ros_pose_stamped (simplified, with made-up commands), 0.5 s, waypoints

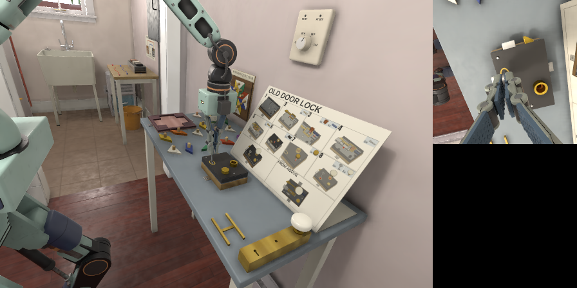R 537 81 96, 1 1 -100, 99 15 1, 3. Base. Camera 308 -491 429, 34 82 -46, 94 -34 9
pose: {position: {x: 0.5371, y: 0.0814, z: 0.0960}, orientation: {x: -0.653, y: -0.757, z: -0.005, w: 0.001}}
gripper: {position: 0.0029}
base: {forward: 0.0000, left: 0.0000, turn_left: 0.000}

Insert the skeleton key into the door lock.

pose: {position: {x: 0.5372, y: 0.0809, z: 0.0910}, orientation: {x: -0.654, y: -0.757, z: -0.005, w: 0.001}}
gripper: {position: 0.0209}
